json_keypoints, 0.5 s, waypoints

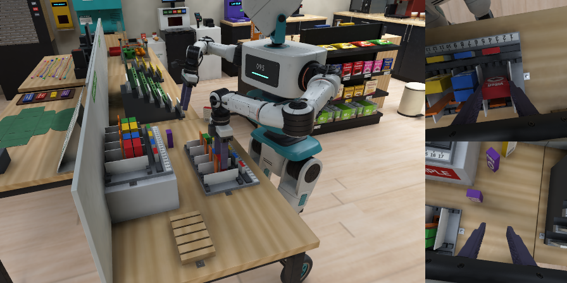R 335 -341 163, 25 -6 -97, -24 -97 0, 50. L 394 82 87, 0 0 -100, 24 97 0, 59. Base. Camera 912 887 706, -45 -75 -49, -85 53 -3
{"right": {"points": [305.2, -333.9, 279.1, 343.7, -307.4, 163.2, 326.8, -375.1, 163.1]}, "left": {"points": [393.1, 82.7, 206.7, 403.1, 120.4, 86.6, 384.1, 44.3, 86.7]}, "base": [0.0, 0.0, 0.000]}

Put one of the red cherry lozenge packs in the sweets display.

{"right": {"points": [305.0, -334.1, 279.1, 343.4, -307.5, 163.2, 326.6, -375.2, 163.1]}, "left": {"points": [392.8, 81.6, 206.9, 404.9, 127.5, 87.2, 382.2, 36.8, 86.6]}, "base": [-0.2, 0.0, 0.000]}
